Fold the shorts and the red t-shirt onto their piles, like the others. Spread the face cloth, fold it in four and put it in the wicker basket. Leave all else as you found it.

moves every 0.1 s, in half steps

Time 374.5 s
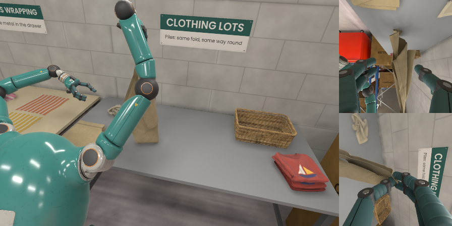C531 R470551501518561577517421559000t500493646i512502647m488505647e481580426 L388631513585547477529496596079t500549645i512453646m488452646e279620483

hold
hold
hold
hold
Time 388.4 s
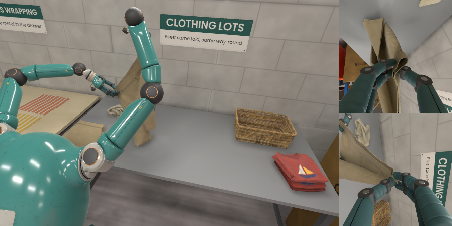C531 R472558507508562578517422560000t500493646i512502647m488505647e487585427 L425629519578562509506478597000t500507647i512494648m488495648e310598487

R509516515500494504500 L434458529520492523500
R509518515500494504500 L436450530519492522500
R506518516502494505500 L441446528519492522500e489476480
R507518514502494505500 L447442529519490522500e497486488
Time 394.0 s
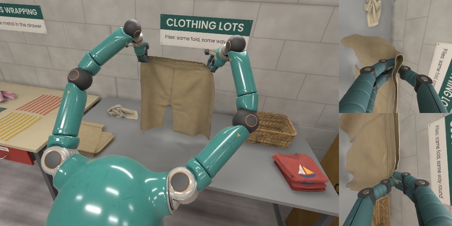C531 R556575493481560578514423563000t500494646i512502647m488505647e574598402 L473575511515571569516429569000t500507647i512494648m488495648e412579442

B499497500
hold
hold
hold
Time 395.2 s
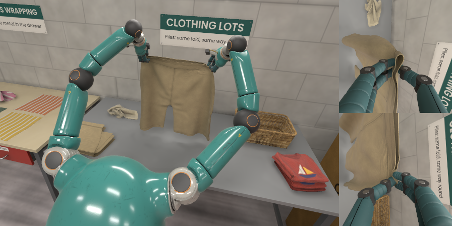C531 R556574492481560578514423562000t500494646i512502647m488505647e575598402 L473575511515571569516429569000t500507647i512494648m488495648e413579441

hold
hold
hold
hold
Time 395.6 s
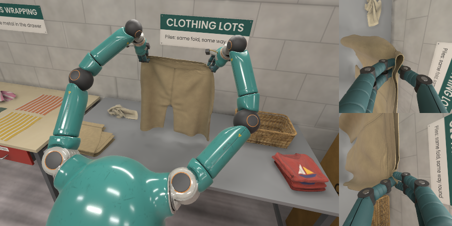C531 R556574492481560578514423562000t500494646i512502647m488505647e575598402 L473575511515571569516429569000t500507647i512494648m488495648e413579441

hold
hold
hold
hold
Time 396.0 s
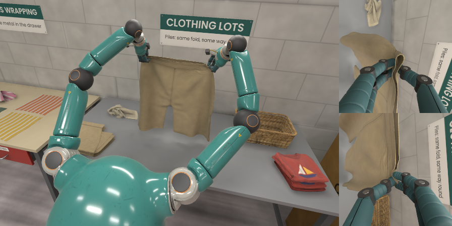C531 R556574492481560578514423562000t500494646i512502647m488505647e575598402 L473575511515571569516429569000t500507647i512494648m488495648e413579441

hold
hold
hold
hold
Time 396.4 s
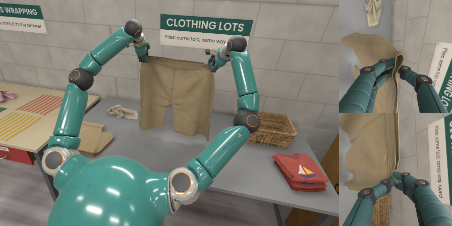C531 R556574492481560578514423562000t500494646i512502647m488505647e575598402 L473575511515571569516429569000t500507647i512494648m488495648e413579441

hold
hold
hold
hold
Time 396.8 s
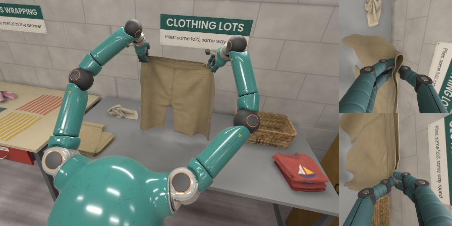C531 R556574492481560578514423562000t500494646i512502647m488505647e575598402 L473575511515571569516429569000t500507647i512494648m488495648e413579441

hold
hold
hold
hold
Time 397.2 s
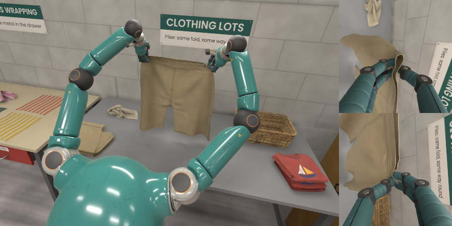C531 R556574492481560578514423562000t500494646i512502647m488505647e575598402 L473575511515571569516429569000t500507647i512494648m488495648e413579441

hold
hold
hold
hold
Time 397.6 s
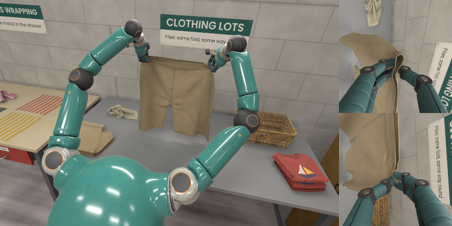C531 R556574492481560578514423562000t500494646i512502647m488505647e575598402 L473575511515571569516429569000t500507647i512494648m488495648e413579441

hold
hold
hold
hold
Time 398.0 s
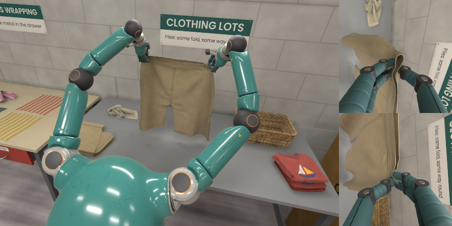C531 R556574492481560578514423562000t500494646i512502647m488505647e575598402 L473575511515571569516429569000t500507647i512494648m488495648e413579441

hold
hold
hold
hold
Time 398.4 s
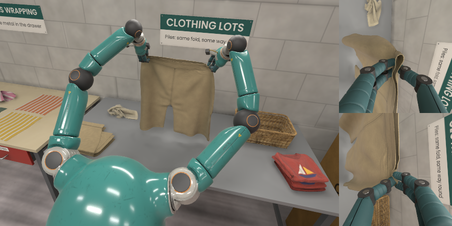C531 R556574492481560578514423562000t500494646i512502647m488505647e575598402 L473575511515571569516429569000t500507647i512494648m488495648e413579441

hold
R507502514504504495500 L506502516505500498500
R511504534508508493500 L515504535511502496500
R515508553511512490500 L523508556515502496500
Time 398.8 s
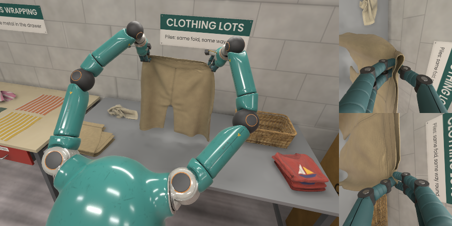C531 R557575497485557581513420559000t500494646i512502647m488505647e575599403 L475575516516567573515426565000t500507647i512494648m488495648e414580442

R518512566515516487500 L528512570520502494500
R519518568517516486500 L526518573522502495500
R516524567517514486500 L522524572520502494500
R514534566516510490500 L520536571518502495500
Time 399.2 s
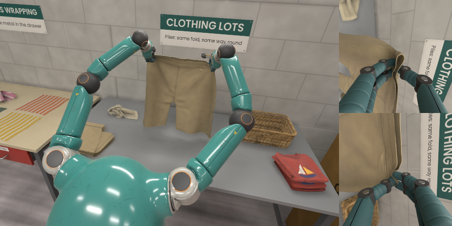C531 R561579513500548588511413547000t500494646i512502647m488505647e573602407 L481579531519555581513417554000t500507647i512494648m488495648e418585446

R515548559511506494500 L516550562513502495500
R508560526503502499500 L506560529503502497500
R499564488495496502500 L499566493496500500500
R494566464490492507500 L493570468490500502500
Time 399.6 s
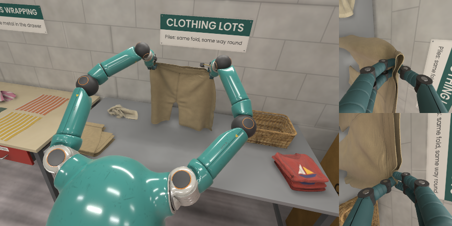C531 R562592516499547588511412547000t500494646i512502647m488505647e577608408 L482592535519554582513416553000t500507647i512494648m488495648e414591451

R494570460487492509500 L491574461486500502500
R495576467487490509500 L492578470486500502500
R496578476488488512500 L494580480488502501500
R498580479487486514500 L496582485488502501500
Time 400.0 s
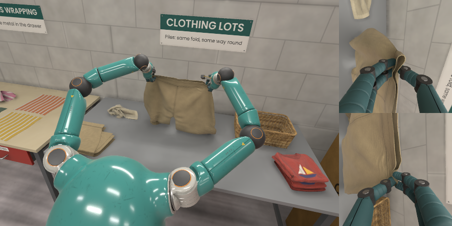C531 R561609510489554583514418556000t500494646i512502647m488505647e585615401 L480609529518562577514421560000t500507647i512494648m488495648e405594455

R499580482487486514500e522524475 L498578486488500503500e482516510
R499578484488488512500 L499578484488500503500
R498578481488488512500 L497576483488500501500
R495576478491490511500 L493578481490500502500
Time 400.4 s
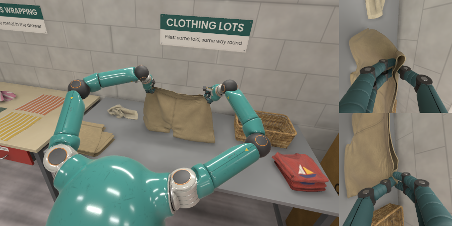C531 R560627506476560576515425564000t500494646i512502647m488505647e589621396 L479627526517568571516427566000t500507647i512494648m488495648e401599457

R494574475494492508500 L494574475493500501500
R494572469497492507500 L494572469
R494570464498494505500 L492570464497500501500
R491570461498494505500 L491570461e479512503
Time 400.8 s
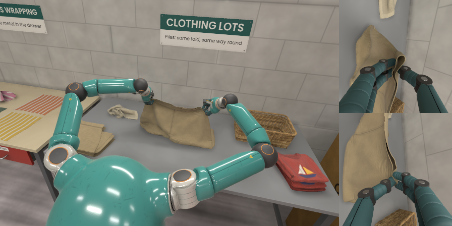C531 R559643500470560574516427566000t500494646i512502647m488505647e594626388 L478643518516570569516429568000t500507647i512494648m488495648e396603459

R491570456498494505500 L490570460497500501500
R490568454498494505500 L489568456
R490566454498494505500 L488566453497500501500
R488564453498494505500 L488566453496500500500
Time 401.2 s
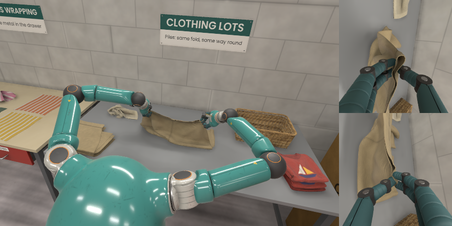C531 R556658490464560571516429568000t500494646i512502647m488505647e597628377 L476658509516571568516430569000t500507647i512494648m488495648e393607461

R488564453499496506500 L490564454
R489562451500496504500 L489562451e493516506
R488560449 L488560449e498510504
R487560446499496502500 L487560448497500501500
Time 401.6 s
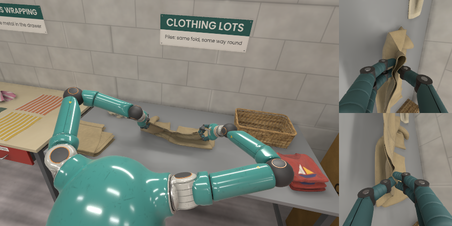C531 R554672479461559571516429568000t500494646i512502647m488505647e598627368 L473672498516572568516430570000t500507647i512494648m488495648e391610462

R488554449 L488554449
R492538465499498502500 L492536465
R497518483 L497518483
R498510490 L498510490
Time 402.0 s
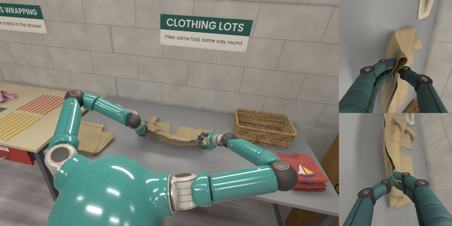C531 R552679472459559570516429569000t500494646i512502647m488505647e598625363 L471679491516572567516431571000t500507647i512494648m488495648e392614463

R498508490 L498510490
R498508490 L498510490
R498508490501500503500 L498508490
R498510490 L498508490
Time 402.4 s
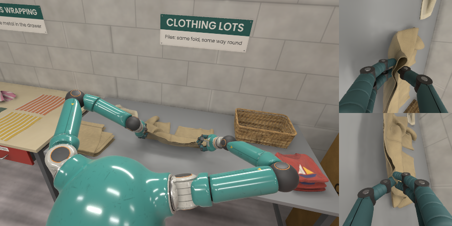C531 R552681470459558570517429569000t500494646i512502647m488505647e598625361 L471681489516572567517431571000t500507647i512494648m488495648e392615463

R498510490 L498510490
R499510493 L497510492
R499510493 L497508492
R498510490 L498508490
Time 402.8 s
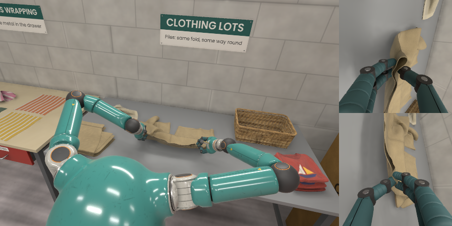C531 R551683468459558570517429569000t500494646i512502647m488505647e598624360 L470683487516573567517431571000t500507647i512494648m488495648e392616464

R498508490500498500500e500500496 L498510490
R498510490e500500496 L498510490e504498502
R496510489e500498496 L498510490
R499508488e500496496 L499508488498500499500
